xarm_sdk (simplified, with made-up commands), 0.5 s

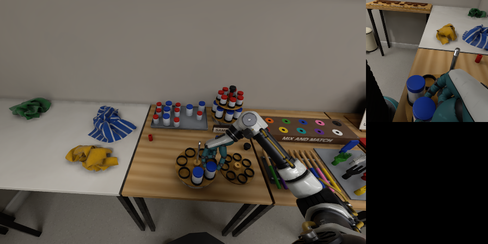R 357 -256 115, -46 29 -84, 54 84 0, 22, tips 15 21 124, 16 72 126, 7 45 63, -10 43 56, -22 41 51. Base. Head -20 39. Camera 99 -34 642, 69 -26 -68, -34 -94 2
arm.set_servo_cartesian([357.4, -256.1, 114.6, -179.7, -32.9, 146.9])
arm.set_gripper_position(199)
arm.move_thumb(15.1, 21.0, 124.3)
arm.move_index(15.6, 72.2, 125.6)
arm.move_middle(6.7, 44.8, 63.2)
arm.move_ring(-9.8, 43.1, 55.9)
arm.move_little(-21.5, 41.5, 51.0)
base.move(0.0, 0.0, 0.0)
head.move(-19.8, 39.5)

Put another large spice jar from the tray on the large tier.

arm.set_servo_cartesian([357.4, -255.9, 112.1, -179.7, -32.8, 146.8])
arm.set_gripper_position(239)
arm.move_thumb(14.8, 17.0, 124.6)
arm.move_index(15.7, 76.1, 125.5)
arm.move_middle(6.8, 44.8, 63.1)
arm.move_ring(-9.9, 43.4, 55.7)
arm.move_little(-21.1, 41.5, 50.9)
base.move(0.0, 0.1, 0.0)
